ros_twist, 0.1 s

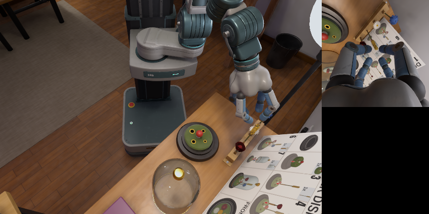R 488 282 204, 38 33 -86, 65 57 50, 34, tips 0 -27 157, 27 0 157, 0 26 157, -26 0 157. Base. Camera 790 -22 714, -56 5 -83, 7 100 1

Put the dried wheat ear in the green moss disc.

twist: {linear: {x: 0.044, y: 0.040, z: -0.100}, angular: {x: 0.00, y: 0.00, z: 0.00}}
gripper: {position: 0.035}
thumb: {thumb_x: 0.000, thumb_y: 0.000, thumb_z: 0.000}
index: {index_x: 0.000, index_y: 0.000, index_z: 0.000}
middle: {middle_x: 0.000, middle_y: 0.000, middle_z: 0.000}
ring: {ring_x: 0.000, ring_y: 0.000, ring_z: 0.000}
cmd_vel: {linear: {x: 0.000, y: 0.000}, angular: {z: 0.00}}
